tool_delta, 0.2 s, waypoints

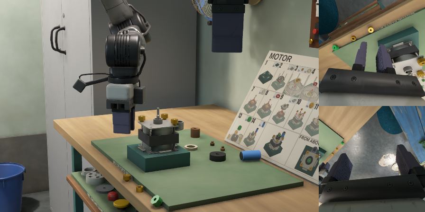R 93 58 708, 0 100 0, -10 0 -99, 94. L -80 288 1117, 0 100 0, 22 0 98, 23. Base. Camera 418, 0 21 98, 100 0 0

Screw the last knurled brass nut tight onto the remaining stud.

R500500500500500500500 L503493547500499468500 B500500500
